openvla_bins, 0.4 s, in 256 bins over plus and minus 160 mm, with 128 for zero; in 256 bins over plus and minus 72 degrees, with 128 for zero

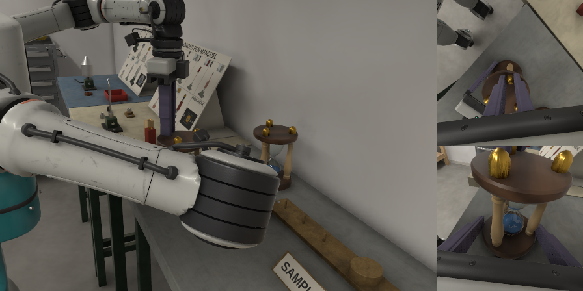R -92 93 901, -43 16 89, 88 -14 45, 109. L -118 -40 869, -4 92 38, 19 -37 91, 17. Base. Camera 453, 4 -92 -38

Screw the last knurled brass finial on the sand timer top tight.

128 128 128 128 128 128 255 128 128 128 128 128 128 63 128 128 128
